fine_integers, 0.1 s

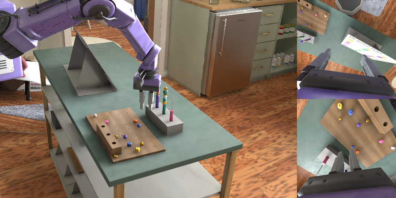R 529 -365 117, 0 0 -100, -67 75 0, 20. L 562 43 402, 0 0 -100, 0 100 0, 94. Base. Camera -214 -1241 721, 58 68 -45, 77 -64 4
52874,-36524,11701,-11207,29335,64,2008,56238,4295,40178,75,31397,60,9400,0,0,0

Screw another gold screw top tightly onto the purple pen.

48524,-40712,8521,-15324,27447,-11,2008,56194,4301,40196,73,31396,74,9400,-4,1,-1
